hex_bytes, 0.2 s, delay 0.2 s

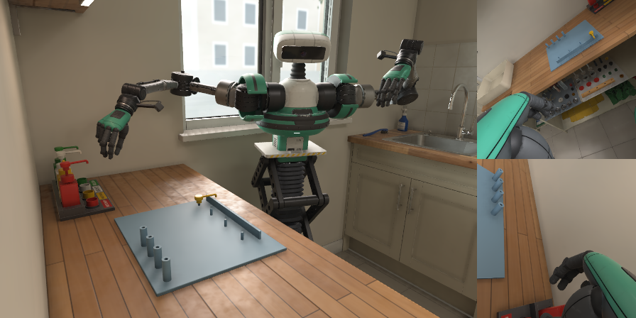R -395 243 983, -24 97 -7, -11 -10 -99, 40, tips 15 19 124, 24 75 126, 6 74 125, -10 40 66, -21 39 60. L 541 101 1178, 0 100 0, 75 0 66, 96, tips 15 12 123, 21 -106 124, 4 -106 125, -13 -107 122, -28 -104 102. Base. Camera 438, 0 26 97, 100 0 0

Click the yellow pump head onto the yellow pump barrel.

80080080080080080094180080080080080080080080080080080080080080080080080080080080080000080080080080080080080080080080080080080080080079D909801
